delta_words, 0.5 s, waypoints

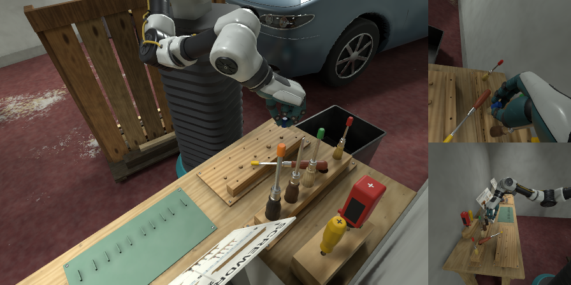R 133 381 472, 6 100 0, 100 -6 5, 4, tips 15 38 124, 24 58 125, 5 57 125, -10 41 56, -22 41 51. Base. Camera 598, -6 68 73, 100 9 0

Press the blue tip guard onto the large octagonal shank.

R right 13 up 65 near 88 cw 8 close 4t501510497i499494498m500496498r500501499l500500500 B500500500
